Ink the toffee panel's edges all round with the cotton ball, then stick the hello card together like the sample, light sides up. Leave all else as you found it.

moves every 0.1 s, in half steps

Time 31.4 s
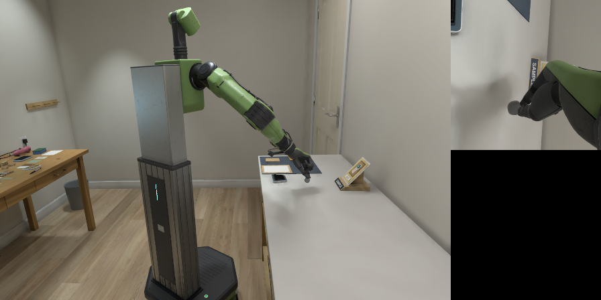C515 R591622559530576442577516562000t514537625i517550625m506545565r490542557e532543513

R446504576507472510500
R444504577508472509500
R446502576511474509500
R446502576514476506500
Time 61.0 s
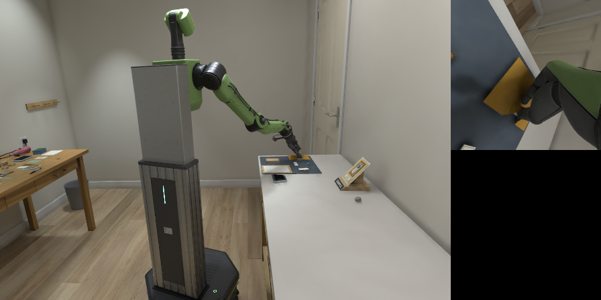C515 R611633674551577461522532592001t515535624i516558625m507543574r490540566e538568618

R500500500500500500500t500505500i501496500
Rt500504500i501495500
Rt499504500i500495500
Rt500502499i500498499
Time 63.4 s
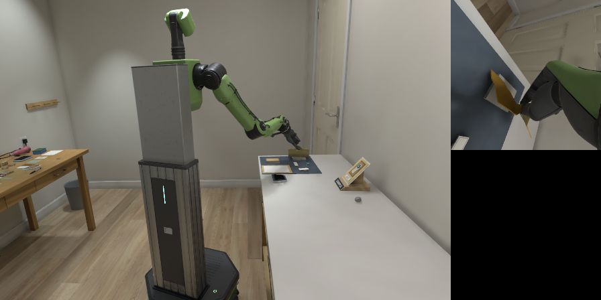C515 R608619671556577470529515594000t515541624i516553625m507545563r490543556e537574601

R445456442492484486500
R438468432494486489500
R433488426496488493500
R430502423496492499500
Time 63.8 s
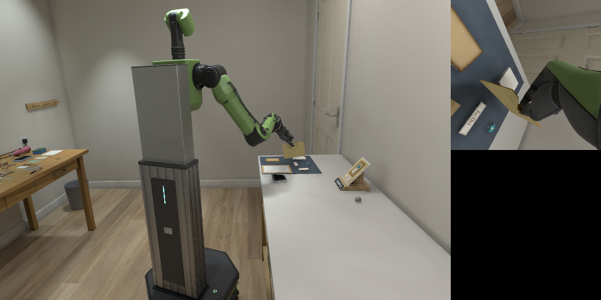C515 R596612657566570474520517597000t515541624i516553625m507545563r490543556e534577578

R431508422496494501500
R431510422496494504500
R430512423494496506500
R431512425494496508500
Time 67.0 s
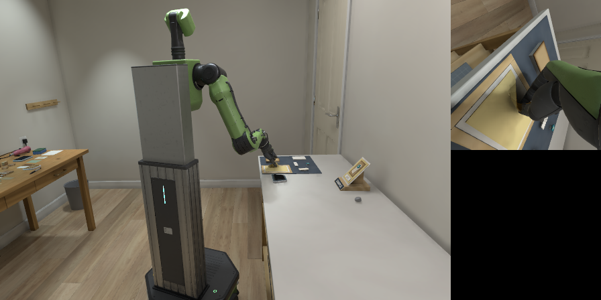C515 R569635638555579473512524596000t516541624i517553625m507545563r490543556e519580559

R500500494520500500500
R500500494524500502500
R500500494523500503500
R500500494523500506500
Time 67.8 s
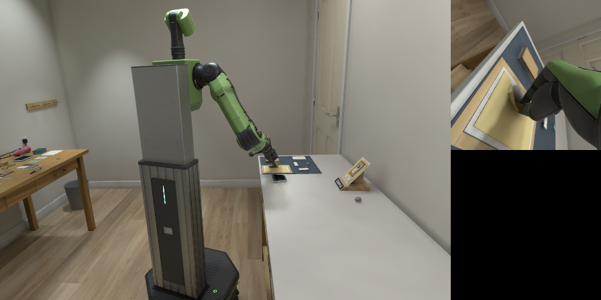C515 R568635637549587502512491599000t515541624i517553625m507545563r490543556e524571546

R501504496511500506500
R500506497507500504500
R501510499506500503500t502507498i501493497
R503508503t501502499i500497499
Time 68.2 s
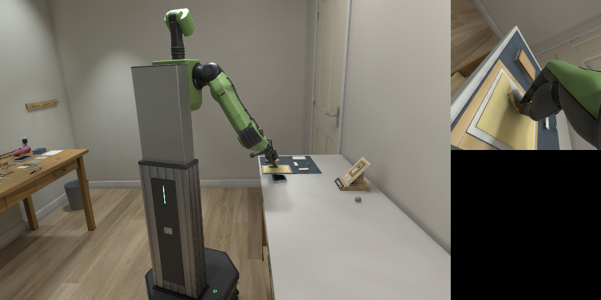C515 R568635637546588509512484598000t514542623i516553625m507545563r490543556e525569544

R503508506499500499500t501499500i500501500
R504506507499500499500t502497500i500502500
R504506507t502499501i500500499
R504504507t502498501i500501500
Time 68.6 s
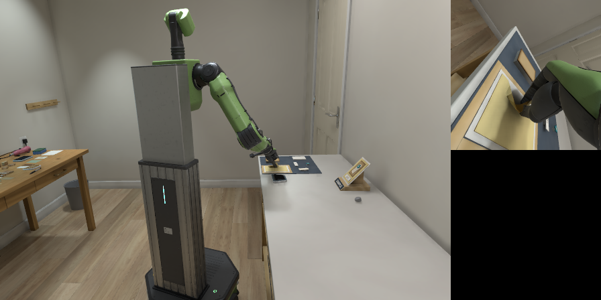C515 R569636638547588509512484598000t513539623i516555625m507545563r490543556e525570545

R504504507499500499500t502495500i499505500m500500501
R503506509t503489500i499510500m500500502r500498505
R503504509499500499500t503493500i499507500m500499507r500499505
R504504507t504487501i499508501m500499504r500499505
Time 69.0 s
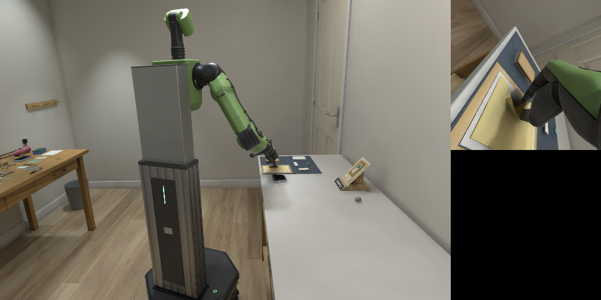C515 R569635640547588509512484598004t513534623i516562625m507545564r490541559e524571546

R503504506t505487501m500498505r500499505
R503504506499500499500t505485501i500505500m500498504
R503504506t505487501r500500503
R503504506t505486501i500504500m500500502
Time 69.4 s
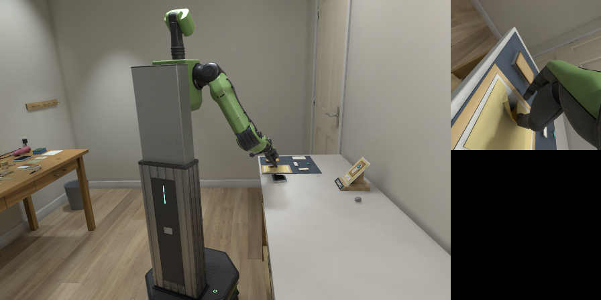C515 R569635642548587509511484598016t514524623i515568626m507542571r490540565e524572548

R503506506t505488501m500501502r500500501
R503506503t505490501
hold
Rm499501501
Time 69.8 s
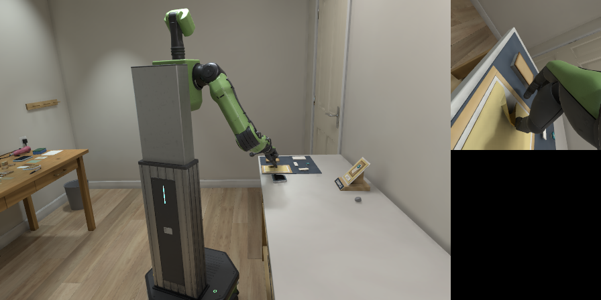C515 R569635643549587508511484598024t514518623i515572626m507543573r490540566e523573548

Rt506495502
Rt504499502i500497500
R501508493501500501500t502503501
R501508490503500503500t501505500i500495500
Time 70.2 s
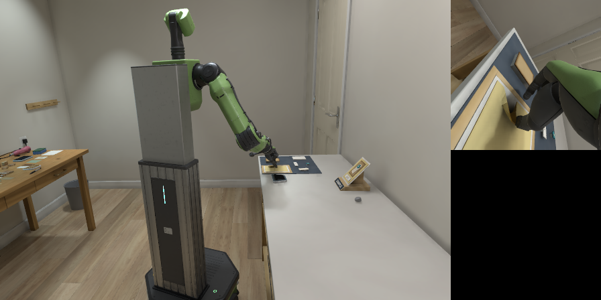C515 R569635642548587509511484598020t513522624i515570626m506543574r490540566e524572548

R504510490503500503500t502505500
R503508492t502504500i500495499
R503508492500500503500t502503501i500496500
R501508493t502502501i500495500
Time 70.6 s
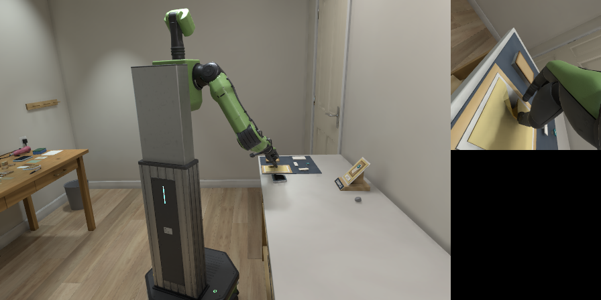C515 R569635640547588510511483598010t513529624i515565626m506543574r490540566e524571546

R500508492t503503501i500496500
R501508493t503503501
R503510497490502496500t503501500i500496499m500500499r500500499
R501510501479502493500t503501500m500500498r500500498
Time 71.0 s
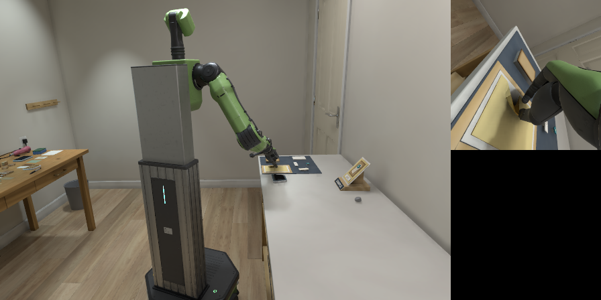C515 R569635639548588508511485598003t512534624i516561625m506544574r490540566e524571546

R499512507472502491500t503498501i500501500m500500501r500500501
R500510508469500491500t504495501i500504500m500500501r500500501
R499508504469500494500t504494501i499505501
R499506501470500496500t503492501i499509502
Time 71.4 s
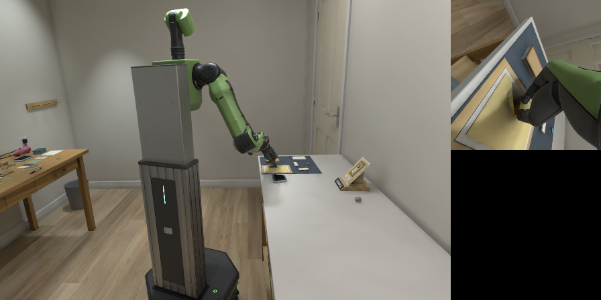C515 R569636640554584490512505599005t515531624i516559624m506544574r490540566e521577553

R500506500467500498500i499510502
R500504500463500500500t501494500i499512501
R501504501463500503500t501495499i499513501
R503502503463500505500t500495499i499513501
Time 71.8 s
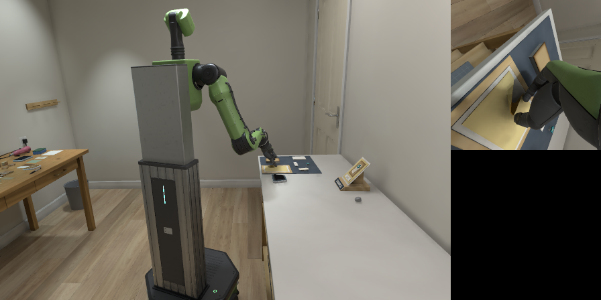C515 R569635640555578471512528595015t517524624i515564624m506544574r490540566e519581562

R501502504463502508500t499498500i499514502
R503500506463502511500i499516501
R504500507466504514500i500516501
R504500507470506515500t499500500i500515501
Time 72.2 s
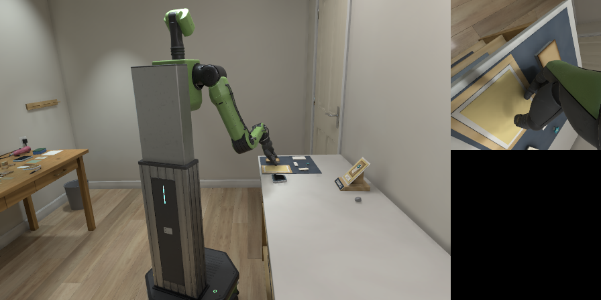C515 R569633640548571448510554584020t516522624i515570624m506544574r490540566e519584576

R503502503482504510500i500514502
R500504500
R499504499497500503500
R499506499i499514501
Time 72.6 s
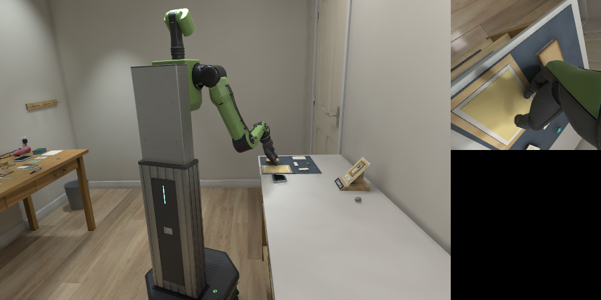C515 R569633640545570444510558581021t515522624i515572625m506543574r490540566e520584581

Ri499513501
hold
hold
R500494497500498500500
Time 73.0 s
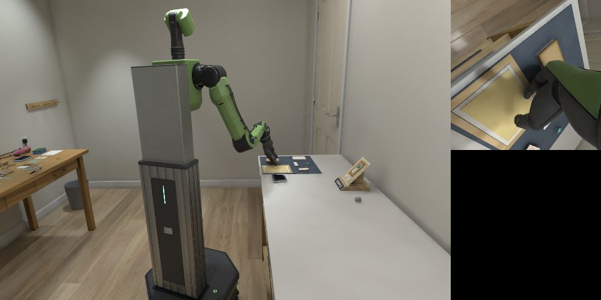C515 R569633640545570444510558581021t515522624i515572625m506543574r490540566e520584582

R499484496500498497500
R497486489510500493500
R496492482520500489500i500502500
R493498470526498486500i501491500
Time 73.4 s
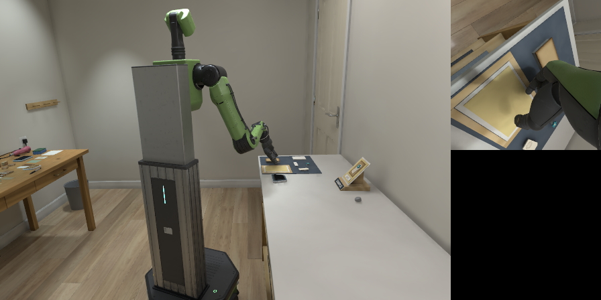C515 R569630638549571450512551585027t515522624i514584626m506543574r490540566e520584574

R493502467530498487500i501489499
R493504467530496490500i500491499
R495506472525494495500
R496512479517494497500i500498500
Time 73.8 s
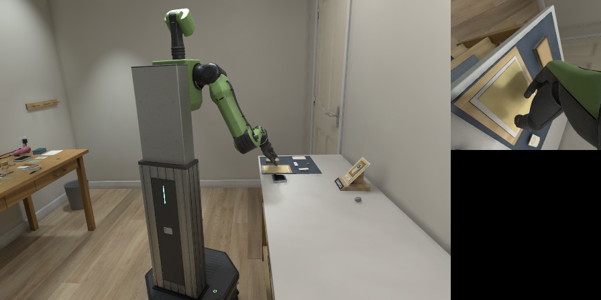C515 R567632631556577469512529595022t515522624i515573625m506543574r490540566e521577555

R497516486511496500500
R499518493
R500520497501500501500i500499500
R500514500
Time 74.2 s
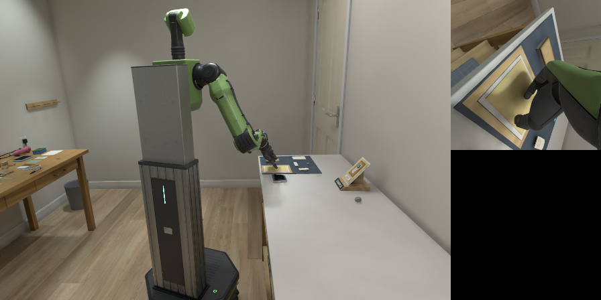C515 R567634630556578473511525596020t515522624i515571625m506543574r490540566e521576551

R499508499499502501500
R500508497
R500506497
R500496497497500500500i501502501
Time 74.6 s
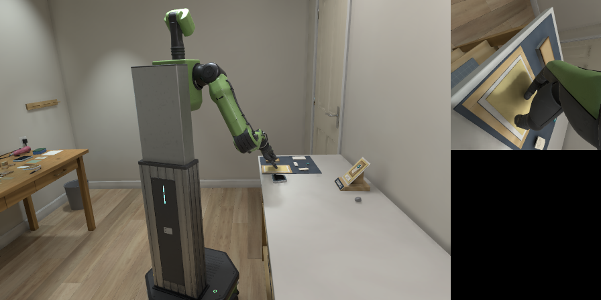C515 R567634630555579473511525596020t515522624i515570625m506543574r490540566e521576551

R500480500497500497500t500496500i501508501
R500458511501498496500t500487500i501516500
R500448528504498496500t500485500i500515500
R500466557509498497500
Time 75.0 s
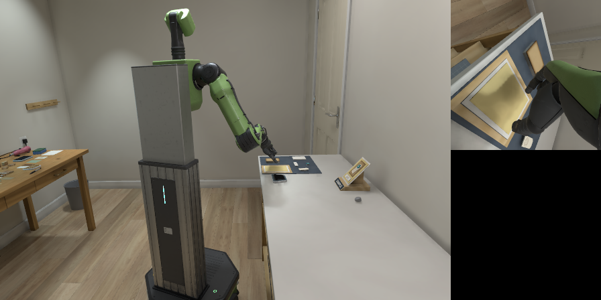C515 R567627633558578474511524597038t515511625i516585626m506543574r490540566e523575552

R504488583514498500500i499503500
R505498596517498503500t500498500
R504500598514498503500
R502500591514496503500
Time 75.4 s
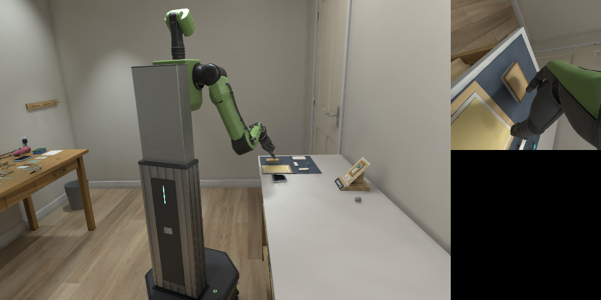C515 R568626656557581485509512599045t515506624i515588626m506543574r490540566e519583568

R502500579511496503500
R501500558507498501500
R500500537504498501500
R500500517
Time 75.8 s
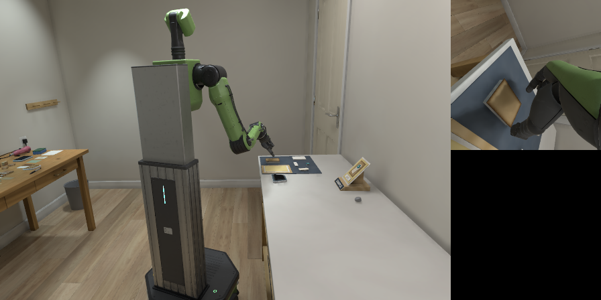C515 R568626667556582489507508599045t515506624i515588626m506543574r490540566e516586579

hold
hold
hold
R499512499504500501500
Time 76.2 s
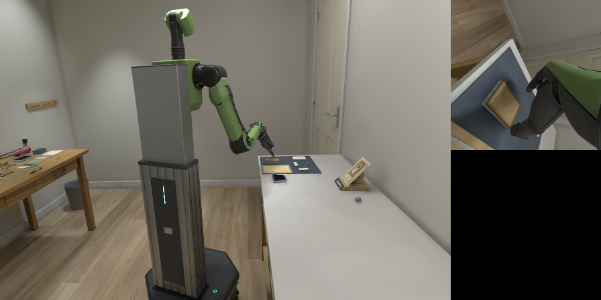C515 R568626667556582490507507599045t515506624i515588626m506543574r490540566e516586580

R500522497508500500500
R500532497510500501500
R501536499510500501500
R501534499507500501500
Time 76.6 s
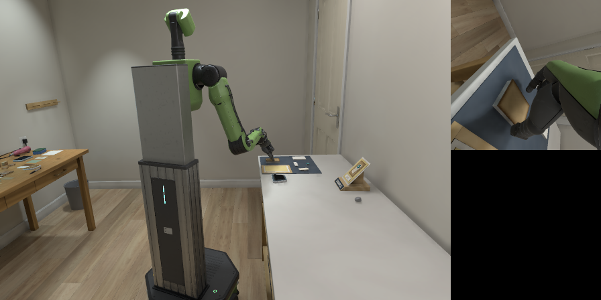C515 R568633667555583496507500600045t515506624i515588626m506543574r490540566e515586578

R500524500
R500512500
R500504500
hold
Rt500504500i500497500
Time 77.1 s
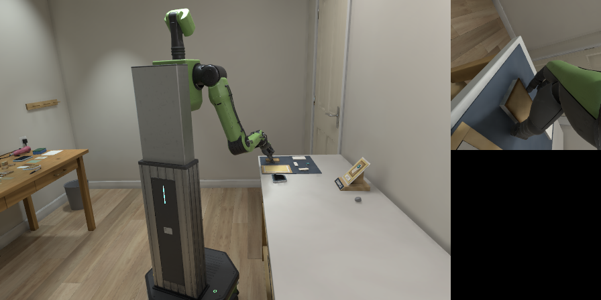C515 R569636667555584496507500600045t515506624i515588626m506543574r490540566e514586578

Ri500491500
Rt500504500i500497500
Rt500504500i500496500
Rt500504500i500501500
Rt500504500
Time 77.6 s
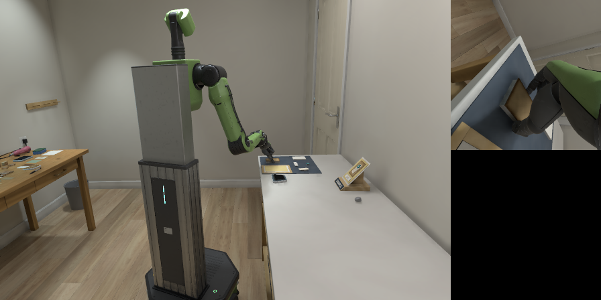C515 R569636667555584496507500600037t515512624i515583626m506543574r490540566e514586578

Rt500501500i500497500
Rt501506500i501492500m500500498r500500498
Rt501508499i501490499m500500497r500500497
R500498500m500500497r500500497
R500496500t500510499i500490499m500500497r500500497
R500494500m500500497r500500497
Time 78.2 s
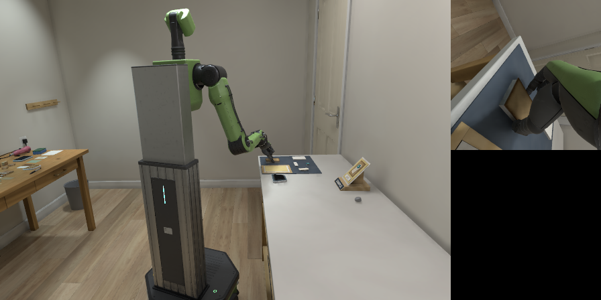C515 R569635667555584496507500600035t515512624i515581625m506544571r490540563e514586578

Rm500500497r500500497
Ri501491499m500500497r500501497
Rt500504500i501496500m500500497r500501497
Rt501499500i501500500m500500499r500501500
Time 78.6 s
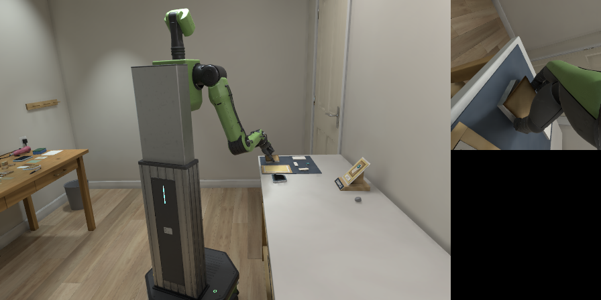C515 R569635667555583496507499600029t514516624i515577625m506544567r490541559e515586578

Ri501502500m500500503r500500503
Rt501500500i500499500m500500504r500500504
Rt500498500i500502500m500500504r500499504
Rt500491501i500509501m500500504r500499504
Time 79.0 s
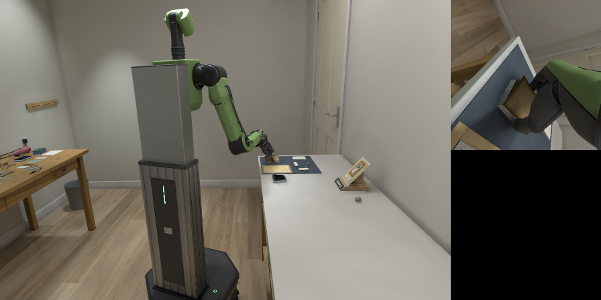C515 R569635667555583496507500600031t515515624i515579625m506543570r490541562e514586578

Rt500487500i500513500m500500504r500499504
R499500501i500511500m500500503
hold
hold
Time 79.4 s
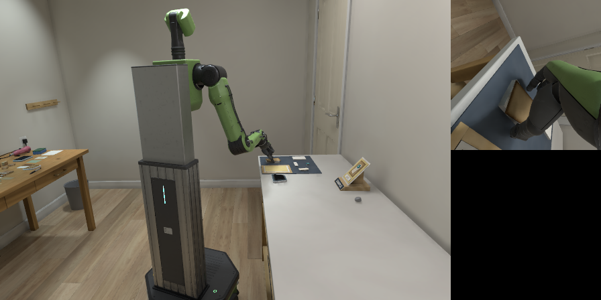C515 R568635667555584496507500600050t515503624i515592626m506543574r490540566e514586578

hold
Rt500499500
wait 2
R500500500500498497500t500504500i500496500
R500502500500494494500
R500502497500492492500
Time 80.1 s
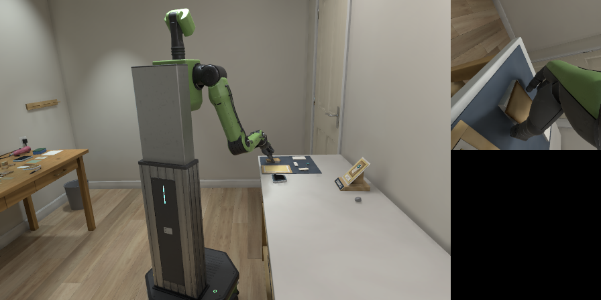C515 R569635667557582498504499600047t515504624i515589626m506543574r490540566e514586577

R500502497500490492500t500505500i500498500
R501502499500490492500t500501500i500499500
R501502499500490492500
R500502500500490492500
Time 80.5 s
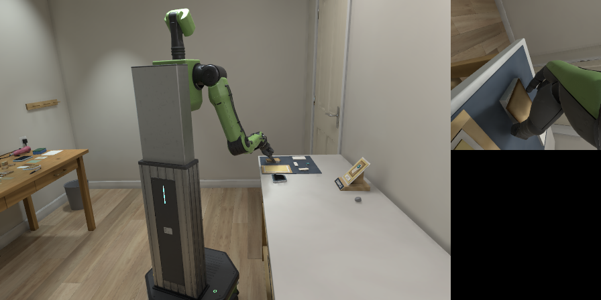C515 R569635667562579502498499600044t515506624i515588626m506543574r490540566e514586575

R500502500500490492500
R500502500501492493500
R500502500501494493500
hold
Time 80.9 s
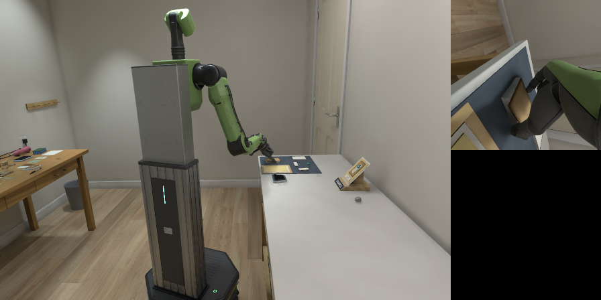C515 R569635667566575507491499600045t515506624i515588626m506543574r490540566e513586574

R499500499499498499500
hold
R500500500500500500500
Rt500504500i500497500
Rt500505500i500491500
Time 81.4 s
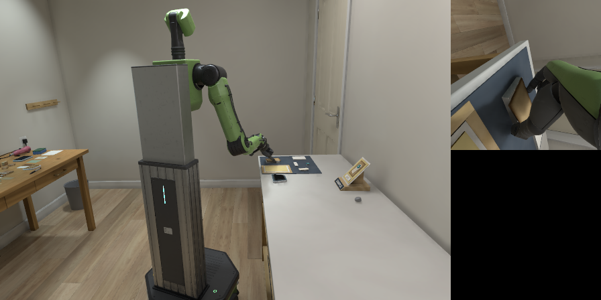C515 R569636667567574507491499600042t515508624i515586626m506543574r490540566e513586574

Rt500505500i500496500
Rt500505500i500496499
Rt500501500
Rt500502500i500496500m500500498r500501498
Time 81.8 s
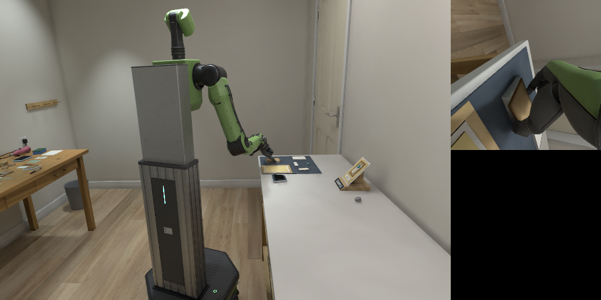C515 R569636667567574507491499600037t515511624i515582625m506543574r490540566e513586574

Rt500503500m500500497
Rt500504500r500500497
Rt501505500i501496500m500500498r500500498
Rt501504500m500500498r500500498
hold
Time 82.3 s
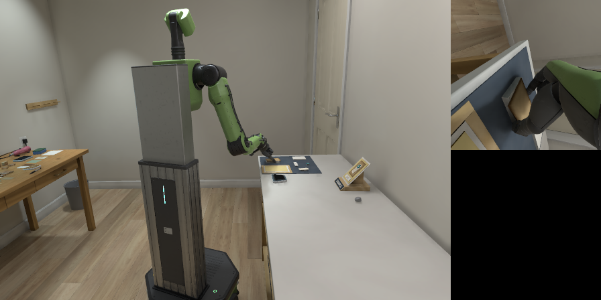C515 R569635667567574507491499600036t515511624i515581626m506543571r490541563e513586574

hold
R500498500
hold
R500496500
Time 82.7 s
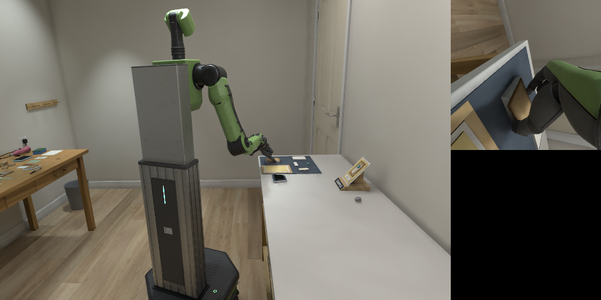C515 R569635667567574507491499600036t515511624i515581626m506543570r490541562e513586574

R499496499
R499496499
R500494500
R500484500501500499500
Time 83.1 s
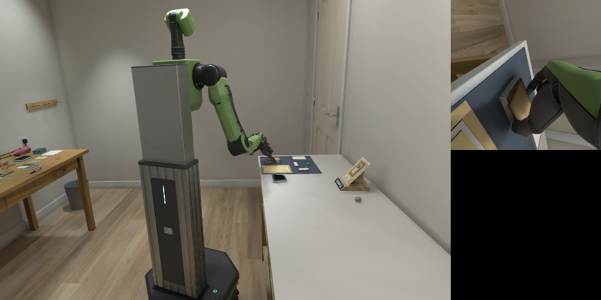C515 R569634667567574507491499600036t515511624i515581626m506543570r490541562e514586573

R500472497
R502458484500502500500
R503452466501506501500
R503472438504510507500
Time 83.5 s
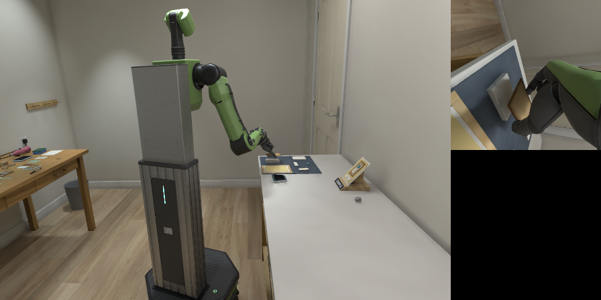C515 R569626663567574506493498600036t515511624i515581626m506543570r490541562e517584568

R506496415503514511500
R509506404500514514500
R508508405500514514500
R506514418496512513500
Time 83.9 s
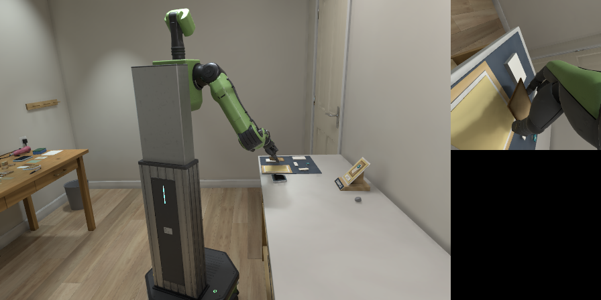C515 R571627641558581500504498600036t515511624i515581626m506543569r490541562e526572549

R505522434496508510500
R503526460497506506500
R502526484497502503500
R500518497
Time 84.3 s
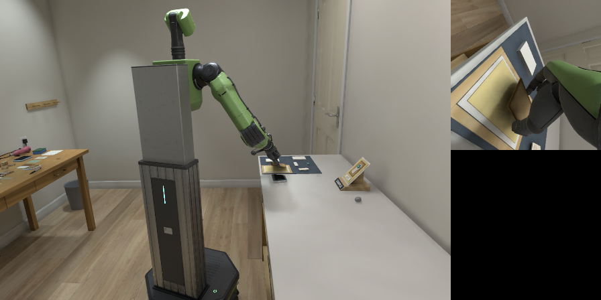C515 R572632633555584496507500600036t515511624i515581626m506543569r490541562e528567544

R500506500500500500500
hold
hold
R499506501500502500500
R499512501
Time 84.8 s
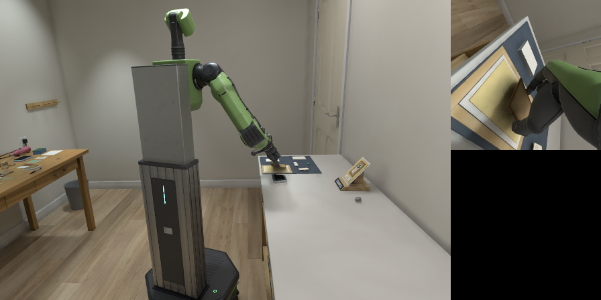C515 R572633633554584496508500600036t515511624i515581626m506543569r490541562e527568544

R500514500501502501500
R500512500
R499508501500502500500
Rt500503500i500497500
